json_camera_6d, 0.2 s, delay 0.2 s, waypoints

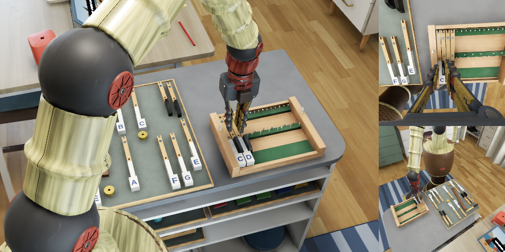R 124 -6 1240, -1 66 75, 96 -20 18, 15. Base. Camera 1754, 1 -66 -75
{"arm": {"position": [0.124, -0.006, 1.240], "rotation": [-0.270, -0.723, 0.636, 0.963, -0.199, 0.182], "gripper": 0.015}, "base": [0.000, 0.000, 0.000]}

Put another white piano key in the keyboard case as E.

{"arm": {"position": [0.017, -0.025, 1.266], "rotation": [-0.278, -0.722, 0.634, 0.961, -0.198, 0.196], "gripper": 0.017}, "base": [0.000, 0.000, 0.000]}
